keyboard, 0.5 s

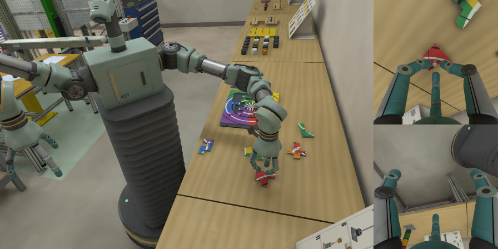R -496 498 539, 0 100 0, 89 0 46, 142, tips 0 -82 147, 71 41 147, -71 41 147. L 207 699 637, 0 100 1, 55 0 83, 22, tips 0 19 146, 16 -10 147, -17 -10 146. Base. Camera 1578, -7 60 80, 99 11 0

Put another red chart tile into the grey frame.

L> d1 f4 s4 q1 x1
